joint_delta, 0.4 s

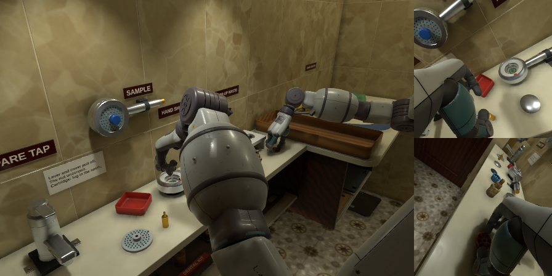R joints 43 48 -21 96 81 -75 -65, 655 -332 801, 10 -2 -99, 19 98 0, 18, tips 24 31 133, 25 84 135, 9 54 85. L joints 50 45 -23 119 35 -88 36, 686 282 953, -1 1 -100, -100 -1 1, 19, tips 24 -30 133, 25 -86 136, 8 -54 93. Torso joints 481. Camera 226 749 1348, 55 -73 -39, -80 -60 -2

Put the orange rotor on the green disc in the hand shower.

R502502500503501498503484t501504499i501496498m500500500 L500500500500500500500499t500500500i500500500m500500500
